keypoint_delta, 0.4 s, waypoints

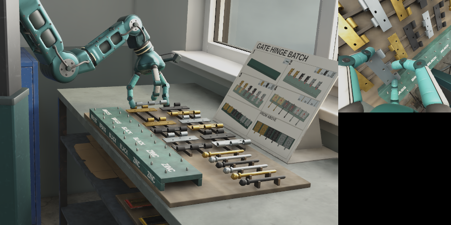R -29 392 1576, 19 89 -43, -62 -23 -75, 68, tips 0 -59 152, 1 1 139, -58 33 152. Base. Camera 476, 1 26 96, 100 -5 0

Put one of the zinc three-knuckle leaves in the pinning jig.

R511488341491497488510504511t500539492i500501500m554473486 B500500500
